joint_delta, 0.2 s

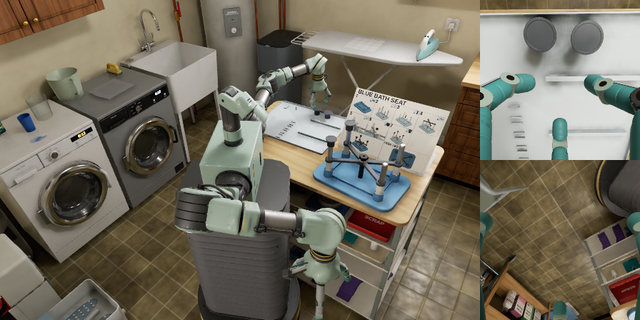R joints 3 134 -6 110 -75 89 74, 334 -455 1112, 0 0 -100, 0 100 0, 142, tips 0 -82 147, 71 41 147, -71 41 147. L joints 129 91 -118 64 -137 118 -64, 308 749 960, 4 7 -100, 100 5 4, 59, tips 0 37 146, 33 -19 146, -33 -19 146. Torso joints 329. Base. Camera 300 -960 1952, -20 75 -63, 98 19 -9

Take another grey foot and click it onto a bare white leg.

L448454477366599415467501t500501500i501500500m500500500 B500500500
